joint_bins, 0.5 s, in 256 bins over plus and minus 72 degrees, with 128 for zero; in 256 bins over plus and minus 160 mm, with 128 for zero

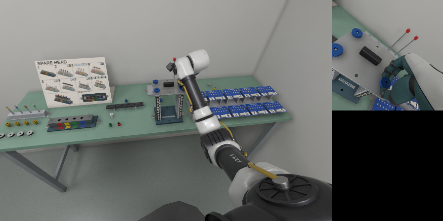R joints 38 24 87 13 -89 14, 584 -412 244, 1 1 -100, 95 -31 0, 20, tips 14 29 124, 24 65 126, 6 65 125, -10 40 58, -21 40 54. Torso joints 413. Base. Head -28 45. Camera 68 -44 713, 62 -33 -71, -47 -88 0

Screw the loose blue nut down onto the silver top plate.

146 107 92 65 112 204 14 128 128 128 128 128 128 128 128 128 127 129 127 127 130 126 128 128 128 128 128 128
